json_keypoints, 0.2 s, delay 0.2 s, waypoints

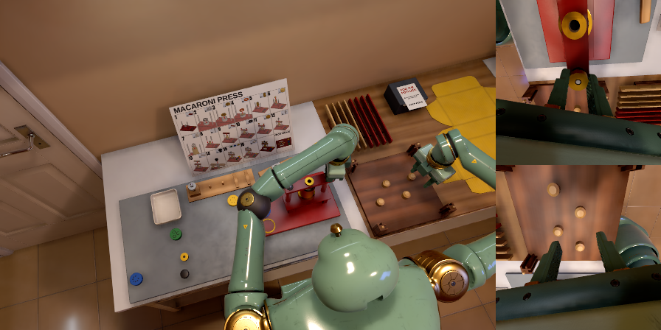R 385 -408 182, 0 0 -100, -97 -23 0, 50. L 462 -119 220, -1 1 -100, 96 -29 -1, 25. Base. Camera 75 193 1240, 43 -6 -90, -26 -96 -5
{"right": {"points": [384.7, -408.0, 301.7, 419.0, -399.7, 181.7, 350.4, -415.6, 181.7]}, "left": {"points": [463.0, -120.1, 339.8, 483.8, -125.8, 219.6, 440.7, -112.7, 220.0]}, "base": [0.0, 0.0, 0.000]}

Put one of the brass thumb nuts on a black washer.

{"right": {"points": [385.7, -408.3, 301.9, 419.5, -399.7, 181.8, 350.8, -415.1, 182.0]}, "left": {"points": [464.0, -120.1, 338.6, 477.1, -128.8, 218.4, 447.7, -110.1, 218.9]}, "base": [0.1, 0.3, 0.000]}
